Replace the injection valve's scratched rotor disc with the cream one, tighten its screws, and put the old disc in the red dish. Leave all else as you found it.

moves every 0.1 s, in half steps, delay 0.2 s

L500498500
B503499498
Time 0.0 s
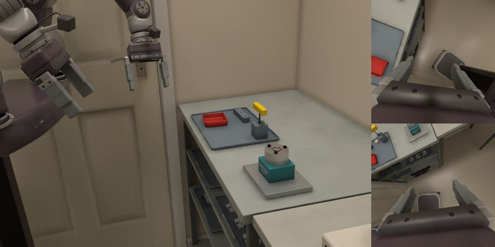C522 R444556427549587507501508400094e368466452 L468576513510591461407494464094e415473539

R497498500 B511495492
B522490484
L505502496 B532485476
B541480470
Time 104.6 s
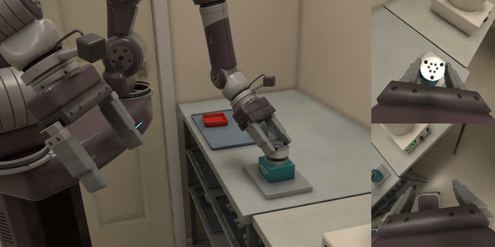C522 R474556359548587490467508406094e411465408 L551600451549568445426500433058e502495484

L580546536500486500500
L585550539500484500500
L581552538501482498500
L569550535501484498500
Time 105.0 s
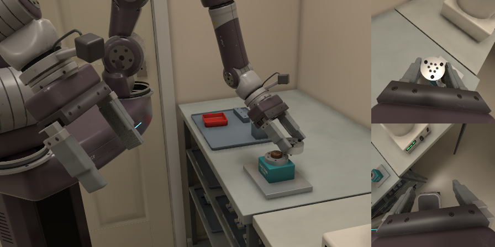C522 R474556359548587490467508406094e411465408 L563603456552568448430499428058e509500486

L545546523501490498500
L519540511
L502528504
L497516500
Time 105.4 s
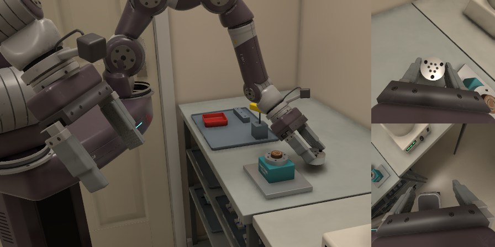C522 R474556359548587490467508406094e411465408 L579615463557568454438500422058e518512489

L497508500
L498504499500500500514
hold
hold
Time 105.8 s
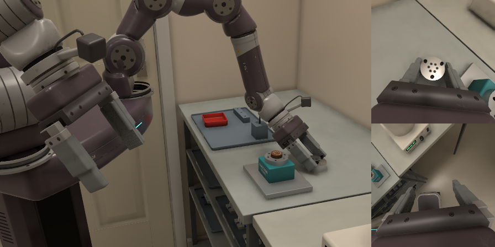C522 R474556359548587490467508406094e411465408 L580620464558567454438500421058e520517489

hold
L497498500
hold
hold
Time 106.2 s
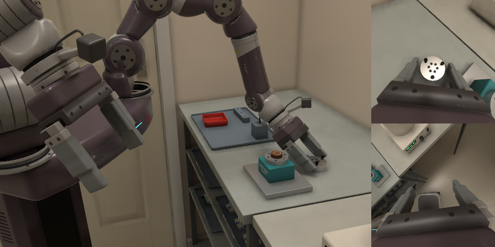C522 R474556359548587490467508406094e411465408 L580621464558568454438500421072e520518489

hold
L498458499
L491420496500500500484
L462412488500506500500
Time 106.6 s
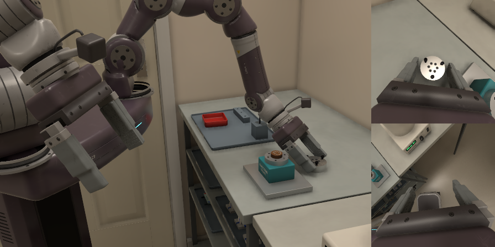C522 R474556359548587490467508406094e411465408 L579621464558568455438500421072e520517489

L435420478500512500500
L415436471500514500500
L406454467500516500500
L410472467498516499500
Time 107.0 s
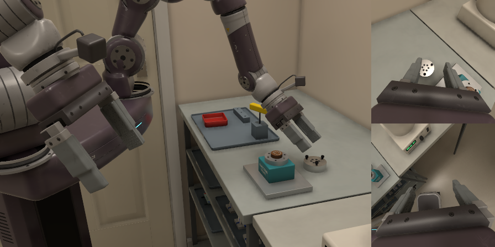C522 R474556359548587490467508406094e411465408 L572603461556568453435500424056e511501488

Re500502500 L421486473499514502500e472476495
L442494481499512502500
L465498487
L483500493
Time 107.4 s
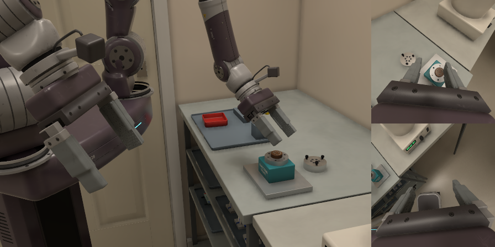C522 R474556359548587490467508406094e411465408 L553596455552567447428501431056e501492486

L494500498
hold
hold
hold
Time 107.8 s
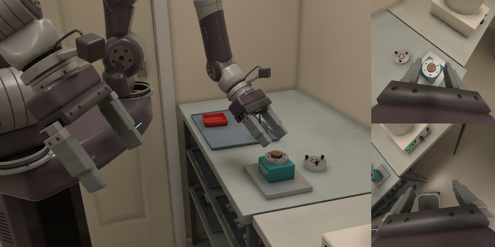C522 R474556359548587490467508406094e411465408 L549596453550567445426500433056e499492485

hold
L506508492500502500488
L511518485
L508526489
L504530495
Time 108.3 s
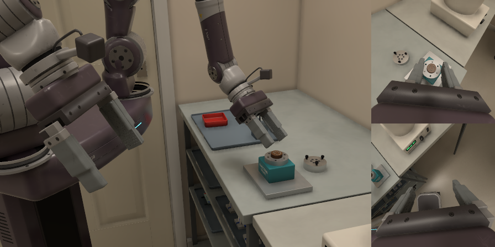C522 R474556359548587490467508406094e411465408 L550598452549567445425500433044e500492485

L500524500
L499512502
L497504500
hold
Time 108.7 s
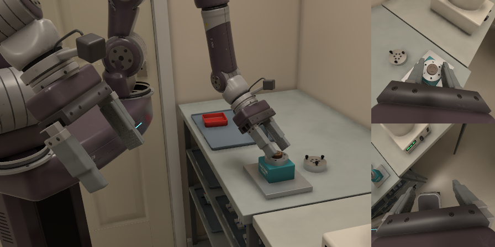C522 R474556359548587490467508406094e411465408 L551604451549567445425500434044e504498484

hold
L500498500500498500474
hold
L500498500500500500500
hold
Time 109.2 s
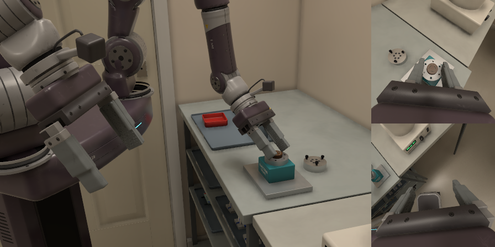C522 R474556359548587490467508406094e411465408 L551604451549567445426500433032e504498484

hold
L497488500
L497478500
L498474499
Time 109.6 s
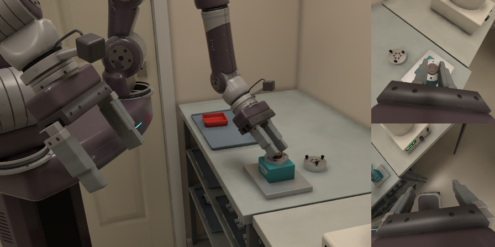C522 R474556359548587490467508406094e411465408 L551604451549567445426500433027e505498484

L500476500
L500484500
hold
hold
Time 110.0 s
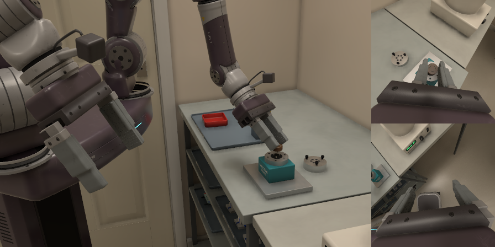C522 R474556359548587490467508406094e411465408 L551598451550567445426500433027e502494484

hold
hold
L490500545500486500500
L483504589500472500500
L478506602500466500500
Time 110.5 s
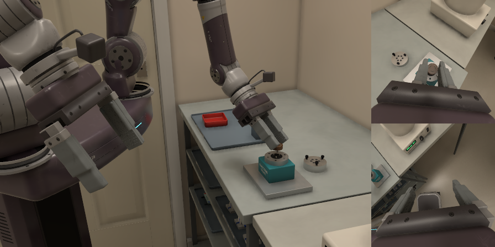C522 R474556359548587490467508406094e411465408 L550598452550567446427500432027e501494484

L478508602502466501500
L480512604502466501500
L480516604503466500500
L478522602502466501500
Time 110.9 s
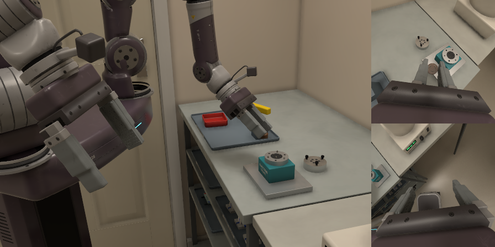C522 R474556359548587490467508406094e411465408 L546600475562567459445499416027e497493494

L478526602502466501500
L477530604502466501500
L477534604502466501500
L479536598502466501500
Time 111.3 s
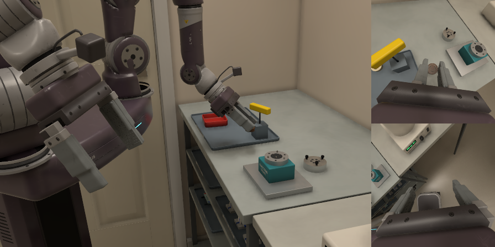C522 R474556359548587490467508406094e411465408 L541605497570567476468499405027e494497506

L479540584502470501500e483538537
Re496506505 L487540552502480501500e486542519
Re499500502 L494538523e493538507
L498528506
